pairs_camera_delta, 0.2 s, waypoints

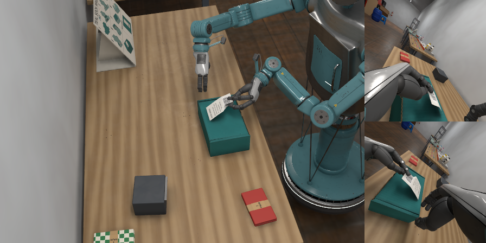R 88 -146 1817, 7 70 71, -15 71 -69, 31, tips 15 24 125, 21 70 126, 4 70 126. L 189 -84 1755, -94 32 11, -18 -75 63, 0, tips 13 -52 120, 23 -43 123, 5 -64 126. Base. Camera 2119, -7 -70 -71

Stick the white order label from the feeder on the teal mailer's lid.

R: position x=+0 y=+1 z=+0 grip=+1 thumb thumb_x=+0 thumb_y=+0 thumb_z=+0 index index_x=+0 index_y=-1 index_z=+0 middle middle_x=+0 middle_y=+0 middle_z=+0 | L: position x=+0 y=+6 z=+4 rotation rx=+0.0 ry=+0.1 rz=-0.1 thumb thumb_x=+7 thumb_y=-6 thumb_z=-3 index index_x=-4 index_y=+8 index_z=-4 middle middle_x=+0 middle_y=+1 middle_z=+0 | base forward=+0 left=+0 turn_left=+0.0
